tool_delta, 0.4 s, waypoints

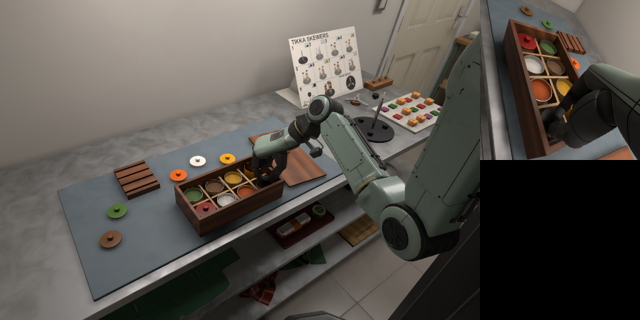R 108 623 679, 0 100 0, -98 0 18, 1, tips 19 42 148, 21 71 149, 8 54 76, -13 52 68. Base. Camera 704, 3 64 77, 100 -5 0

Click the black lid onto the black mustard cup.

R501499499500500500502t500499500i500501500m500500500r500500500 B500500500
